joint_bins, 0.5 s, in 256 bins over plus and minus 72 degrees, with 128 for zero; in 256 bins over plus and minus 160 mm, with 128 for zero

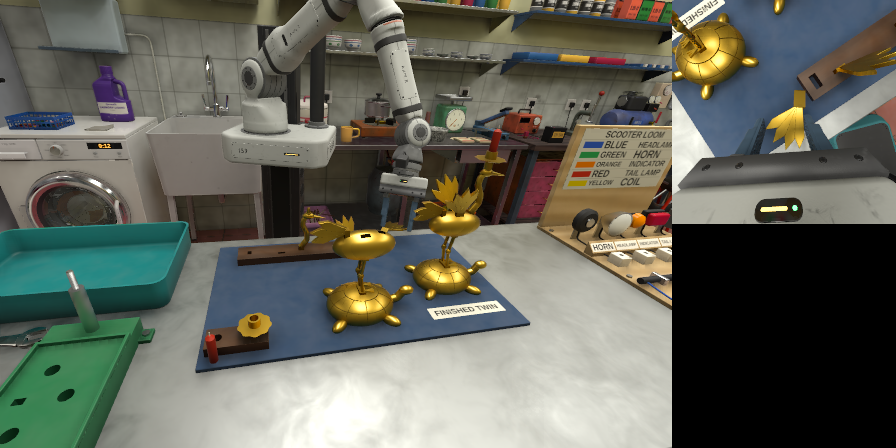R joints -60 50 106 -55 27 -59, 405 433 58, 39 -7 -92, -19 -98 0, 54. Torso joints 587. Camera 1118 340 408, -89 -7 -45, -11 99 5

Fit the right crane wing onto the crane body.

132 111 132 135 132 135 103 128
